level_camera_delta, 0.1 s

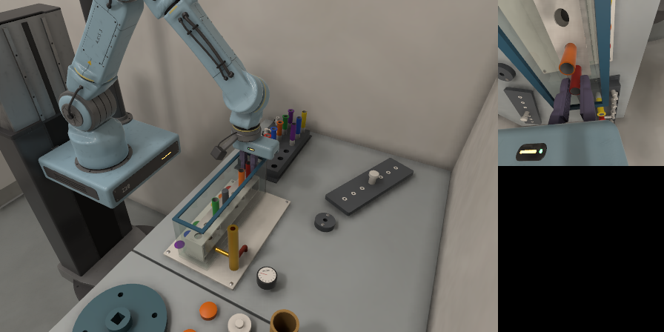R -4 532 683, 0 100 0, -88 0 48, 14. Camera 1464, 0 62 79, 100 0 0

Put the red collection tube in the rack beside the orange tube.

R500500500500500500510
